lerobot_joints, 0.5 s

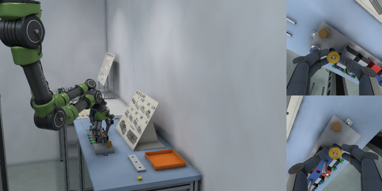R joints -51 13 86 -8 -60 -168, 431 189 890, 0 0 -100, -77 -64 0, 34, tips 0 -26 145, 12 24 146, -12 25 146. L joints 38 3 99 41 -106 90, 429 405 889, 0 0 -100, 46 -89 0, 21, tips 0 19 144, 12 -20 146, -12 -18 146. Torso joints 708. Base. Camera 168 -1431 1453, 29 94 -21, 96 -29 0
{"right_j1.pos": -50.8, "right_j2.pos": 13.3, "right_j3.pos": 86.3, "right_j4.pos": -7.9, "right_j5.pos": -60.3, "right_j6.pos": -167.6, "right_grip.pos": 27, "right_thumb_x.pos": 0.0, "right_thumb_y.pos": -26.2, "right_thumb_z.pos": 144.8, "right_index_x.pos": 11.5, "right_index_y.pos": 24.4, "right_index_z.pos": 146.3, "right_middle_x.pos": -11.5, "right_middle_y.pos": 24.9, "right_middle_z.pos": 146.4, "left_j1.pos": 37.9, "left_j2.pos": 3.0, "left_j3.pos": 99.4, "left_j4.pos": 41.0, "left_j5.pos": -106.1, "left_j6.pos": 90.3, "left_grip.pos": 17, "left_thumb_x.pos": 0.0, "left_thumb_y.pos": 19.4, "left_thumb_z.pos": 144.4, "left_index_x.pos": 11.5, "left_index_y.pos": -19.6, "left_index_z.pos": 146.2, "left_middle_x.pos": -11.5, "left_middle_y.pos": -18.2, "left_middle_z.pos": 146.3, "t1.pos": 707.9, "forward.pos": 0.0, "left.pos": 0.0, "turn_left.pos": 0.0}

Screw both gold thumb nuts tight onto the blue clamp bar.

{"right_j1.pos": -50.8, "right_j2.pos": 13.4, "right_j3.pos": 86.3, "right_j4.pos": -7.9, "right_j5.pos": -60.3, "right_j6.pos": -167.6, "right_grip.pos": 27, "right_thumb_x.pos": 0.0, "right_thumb_y.pos": -26.3, "right_thumb_z.pos": 144.8, "right_index_x.pos": 11.5, "right_index_y.pos": 24.4, "right_index_z.pos": 146.2, "right_middle_x.pos": -11.5, "right_middle_y.pos": 24.2, "right_middle_z.pos": 146.3, "left_j1.pos": 36.4, "left_j2.pos": -4.1, "left_j3.pos": 107.2, "left_j4.pos": 33.2, "left_j5.pos": -80.9, "left_j6.pos": 123.5, "left_grip.pos": 22, "left_thumb_x.pos": 0.0, "left_thumb_y.pos": 22.9, "left_thumb_z.pos": 144.4, "left_index_x.pos": 11.5, "left_index_y.pos": -23.5, "left_index_z.pos": 146.2, "left_middle_x.pos": -11.5, "left_middle_y.pos": -22.1, "left_middle_z.pos": 146.5, "t1.pos": 707.9, "forward.pos": 0.0, "left.pos": -0.1, "turn_left.pos": 0.0}
